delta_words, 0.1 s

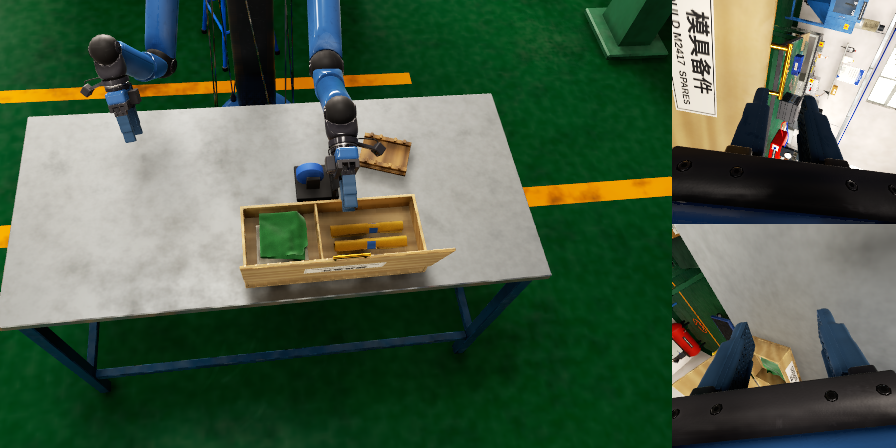R -452 1274 951, 23 79 -57, -3 59 81, 61. L 116 1113 660, 12 31 -94, 4 -95 -31, 30. Base. Camera 2312, 7 88 48, 100 -8 0

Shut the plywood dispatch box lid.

L right 33 away 10 ccw 2 B499499482
